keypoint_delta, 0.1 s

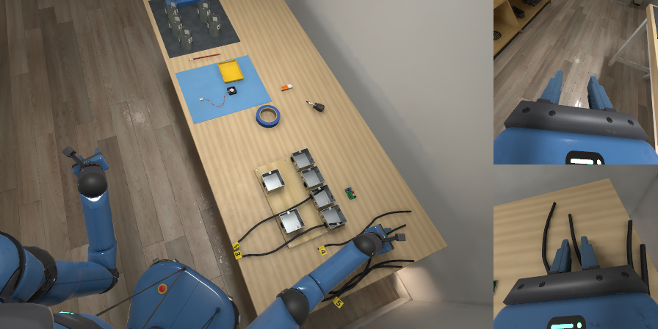R 616 1017 180, 77 57 28, 35 0 -94, 22. L -507 886 421, -46 57 68, 83 0 56, 48. Base. Camera 1048, 6 91 41, 100 -6 0

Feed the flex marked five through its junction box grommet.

R500502500 L500500500 B500500500
